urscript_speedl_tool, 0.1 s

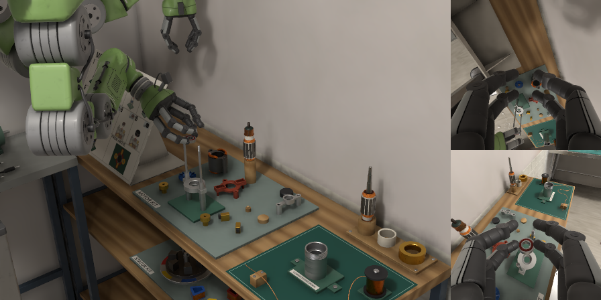R -115 699 1454, 73 55 -40, -47 0 -88, 21, tips 18 -18 146, 18 19 147, -18 19 146, -18 -19 147. L -149 589 1782, 0 100 0, 98 0 19, 21, tips 18 19 147, 18 -18 146, -18 -18 147, -18 18 147. Base. Camera 927, -2 46 89, 100 5 0

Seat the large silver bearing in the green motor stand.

speedl(in_tool([-0.150, -0.002, 0.076, -0.01, 0.50, 0.00]), a=5) # right
rq_move(212) # right
set_thumb([0.000, 0.000, 0.000]) # right
set_index([0.000, 0.000, 0.000]) # right
set_middle([0.000, 0.000, 0.000]) # right
set_ring([0.000, 0.000, 0.000]) # right
speedl(in_tool([0.000, 0.000, 0.000, 0.00, 0.00, 0.00]), a=5) # left
rq_move(212) # left
set_thumb([0.000, 0.000, 0.000]) # left
set_index([0.000, 0.000, 0.000]) # left
set_middle([0.000, 0.000, 0.000]) # left
set_ring([0.000, 0.000, 0.000]) # left
set_base([0.000, 0.000, 0.00])
